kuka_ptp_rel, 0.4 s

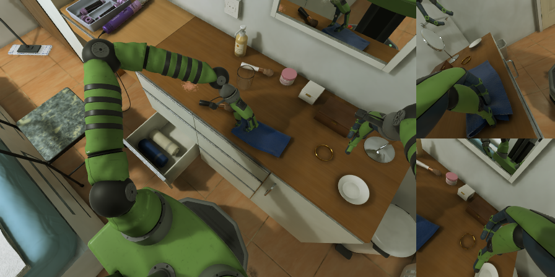R joints -19 22 -11 97 -23 39 11, 644 -187 927, -17 -3 -99, 97 16 -17, 44, tips 15 11 146, 23 70 144, 6 70 143. L joints 45 51 56 110 -35 34 -57, 576 157 723, 1 -7 -100, -19 98 -7, 27, tips 15 -21 147, 22 -62 142, 6 -65 142. Torso joints 303. Camera 168 -55 1536, 30 31 -90, 67 -75 -4

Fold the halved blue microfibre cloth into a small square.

R: GRIP(44.4)
L: PTP_REL {A1 -0.85, A2 0.12, A3 -0.46, A4 -0.07, A5 -0.15, A6 -0.46, A7 0.54}
L: GRIP(0.0)
L: SET_thumb({thumb_x 1.0, thumb_y -13.5, thumb_z -1.0})
L: SET_index({index_x -0.7, index_y 10.4, index_z -1.7})
L: SET_middle({middle_x 0.0, middle_y 8.7, middle_z -1.0})
